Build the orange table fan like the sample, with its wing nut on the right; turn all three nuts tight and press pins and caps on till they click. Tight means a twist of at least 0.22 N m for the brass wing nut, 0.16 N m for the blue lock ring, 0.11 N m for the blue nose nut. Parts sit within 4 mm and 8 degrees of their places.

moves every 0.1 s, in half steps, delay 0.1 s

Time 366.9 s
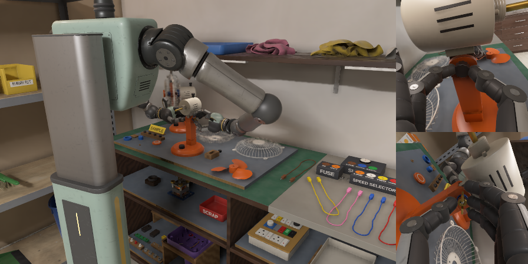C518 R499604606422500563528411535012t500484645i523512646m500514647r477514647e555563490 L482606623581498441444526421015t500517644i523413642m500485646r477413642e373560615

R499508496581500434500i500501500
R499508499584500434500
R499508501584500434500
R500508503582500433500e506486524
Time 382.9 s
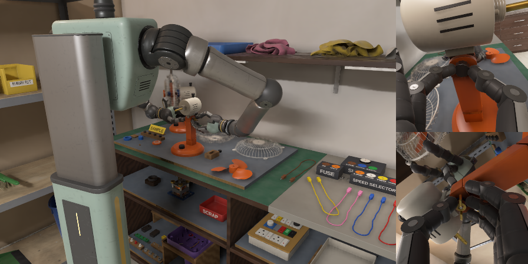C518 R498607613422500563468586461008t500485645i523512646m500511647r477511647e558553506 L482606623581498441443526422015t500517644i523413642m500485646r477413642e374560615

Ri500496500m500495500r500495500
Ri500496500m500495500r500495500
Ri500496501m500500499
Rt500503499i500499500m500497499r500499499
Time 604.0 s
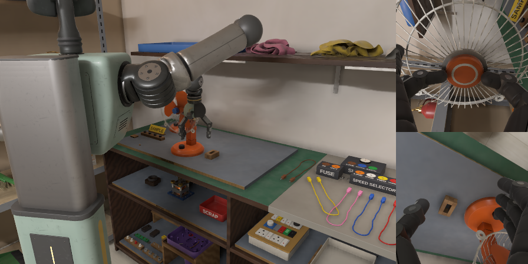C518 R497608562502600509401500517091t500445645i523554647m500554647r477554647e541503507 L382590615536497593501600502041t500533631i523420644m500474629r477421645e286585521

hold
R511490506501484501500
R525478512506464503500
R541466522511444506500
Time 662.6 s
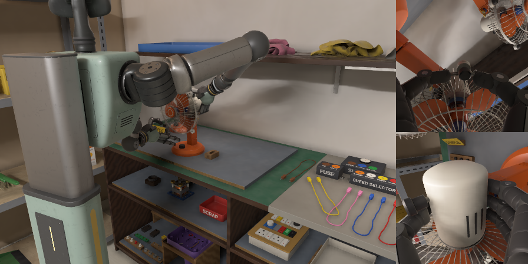C518 R492589617438559551547580464067t500453644i523536646m500537646r477538646e546515508 L456614612556494583438430537027t500523629i523402633m500479630r477400631e395547604

L473502470496500504500e491498502
L470500482488500511500t500501500m500499500e485474508
L473498506477500519500e457456518
L476496524468500524500e433446521
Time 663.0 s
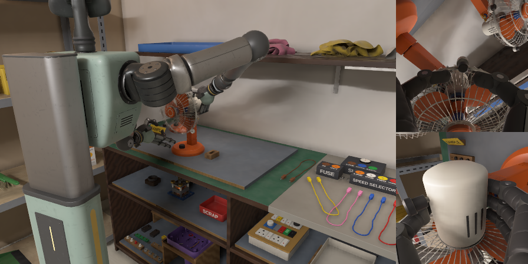C518 R491589617438559551547581464067t500453644i523536646m500537646r477538646e546515508 L451615609556507583444429544027t500523629i523402633m500478630r477400631e389543606

L479496530465500527500i500496496e433434518
L479496530463500528500
L479498530463500528500
L477496532463500528500e451408494
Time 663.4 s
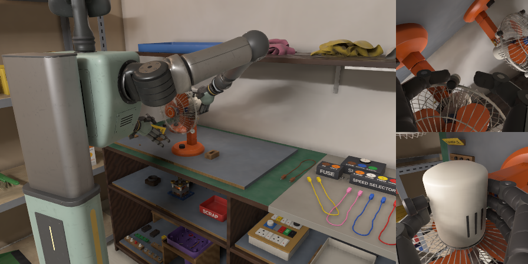C518 R491589617438559551547580464067t500453644i523536646m500537646r477538646e546515508 L447615615552535578457433560028t500524629i523403634m500478630r477400631e378532609

L479496530463502528500e432428494
L480498529463502528500i500496496e415464496
L480498532462502527500e419490498
L478502541462502527500
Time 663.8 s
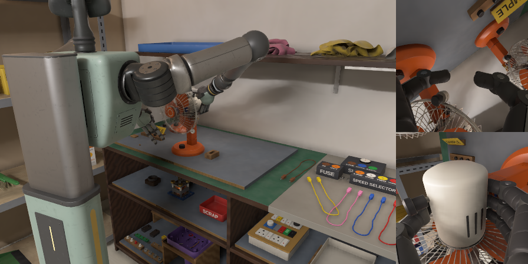C518 R491589617438559551547580464067t500453644i523536646m500537646r477538646e546515508 L443615621543564564471443577028t500524628i523403634m500478630r477400631e364519608

L478508553463502528500
L474514567463502528500
L471522581462502527500i500496497
R493510495499496499500 L469526593462502527500e512526508
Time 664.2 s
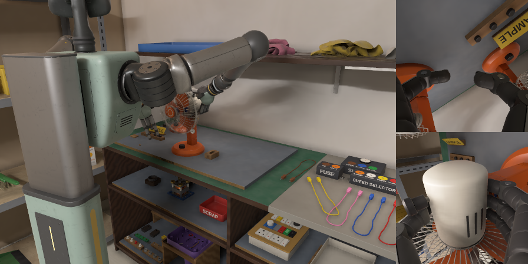C518 R491589617438559551547580464067t500453644i523536646m500537646r477538646e546515508 L437619636526588539483464592028t500524629i523403634m500478630r477400631e354516607

L469530596463502525500
L472530591466502523500i500496496
L477524581471502519500i500496497
L480522570475502517500
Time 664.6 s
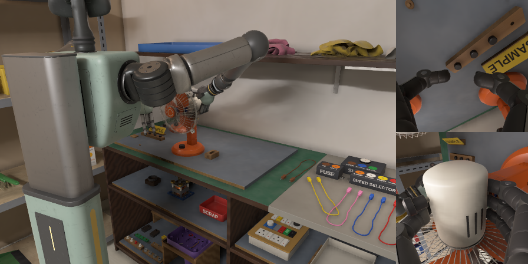C518 R491589617437559551547580464067t500453644i523536646m500537646r477538646e546515508 L431625656511598515490486598028t500524629i523400632m500478630r477400631e366522609

L479520563479502516500
L482516554482500513500
L485512546485500511500
L492504529
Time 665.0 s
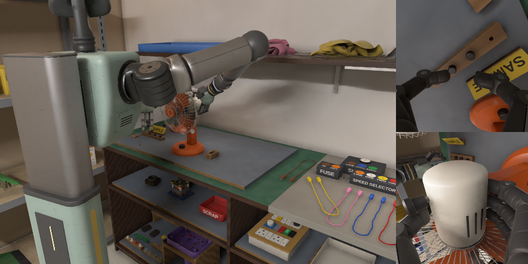C518 R491589617437559551547580464067t500453644i523536646m500537646r477538646e546515508 L428629666502600501491499600028t500524629i523397629m500478630r477400631e381529608

L498498513499500501500
hold
hold
hold
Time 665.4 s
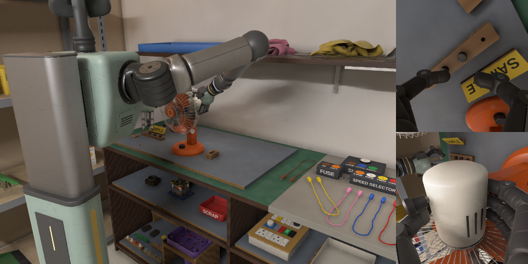C518 R491589617437559551547580464067t500453644i523536646m500537646r477538646e546515508 L428630669500600499492501600028t500524629i523397629m500478630r477400631e391534605

hold
L496498496
L495500494
hold
hold
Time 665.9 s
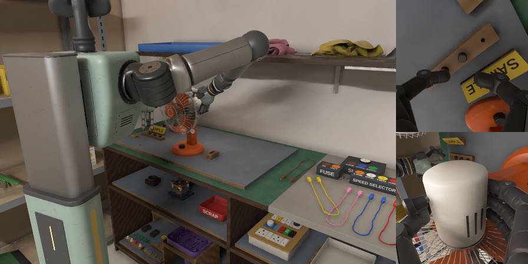C518 R491589617437559551547580464067t500453644i523536646m500537646r477538646e546515508 L427630669500600499492501600028t500524629i523397629m500478630r477400631e390534606

L497510497
L497524497
L497540497e522546494
L497548497e524554491
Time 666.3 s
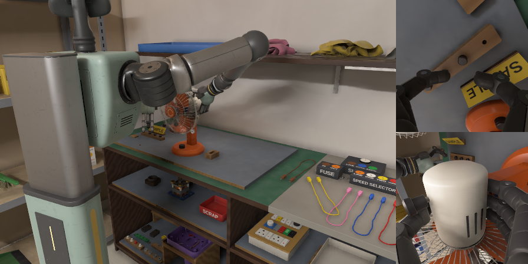C518 R491589617437559551547581464067t500453644i523536646m500537646r477538646e546515508 L427635669500600499492501600028t500524629i523397629m500478630r477400631e392538605

L497542497
L497528497
L496518496
L497512494
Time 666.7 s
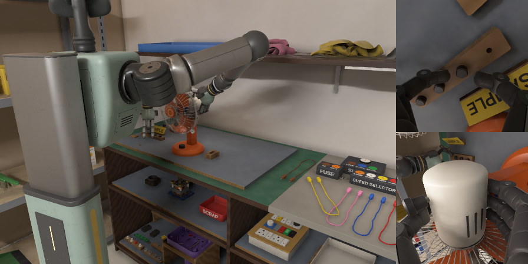C518 R491589617437559551547580464067t500453644i523536646m500537646r477538646e546515508 L428642669500600499492501600028t500524629i523397629m500478630r477400631e394544604

hold
hold
Lt500498500m500501500r500498498
L494498497t500495500m500505500
hold
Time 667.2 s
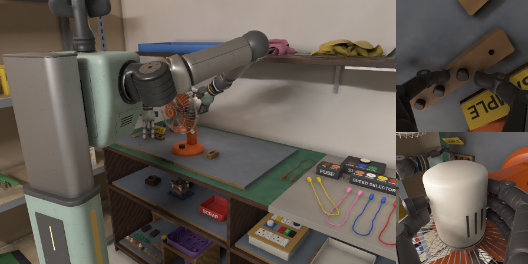C518 R491589617437559551547581464067t500453644i523536646m500537646r477538646e546515508 L428643669500600499492501600028t500523628i523397629m500478630r477400631e395545604

Lm500505500
Lt500497500m500505500
Lm500505500
Lt500497500m500505500
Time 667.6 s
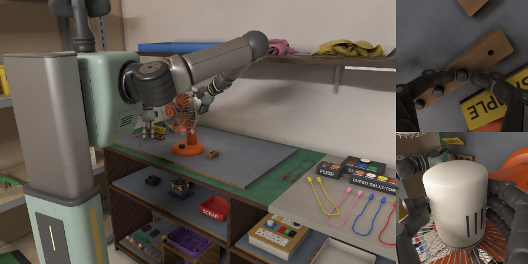C518 R491589617437559551547581464067t500453644i523536646m500537646r477538646e546515508 L428643669500600499492501600017t500519629i523397629m500484630r477400632e394545604

Lt500497500m500505500
Lt500496500m500499500
Lt500498498i500501501m500505497
Lt500493495i500505504m500514491r500501500
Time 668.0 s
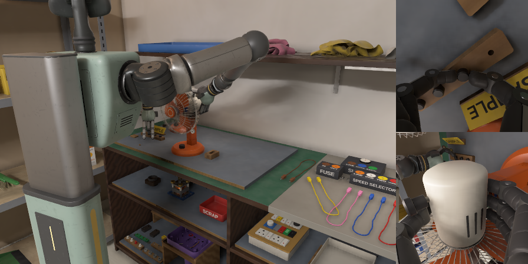C518 R491589617437559550547581464067t500453644i523536646m500537646r477538646e546515508 L428643669500600499492501600013t500517629i523397629m500486631r477400632e394545604

Lt500488492i500506505m500522485r500503503
Lt500487492i500506505m500522485r500506504
Lt500486492i500506505m500523485r500505504
Li500506505r500505504
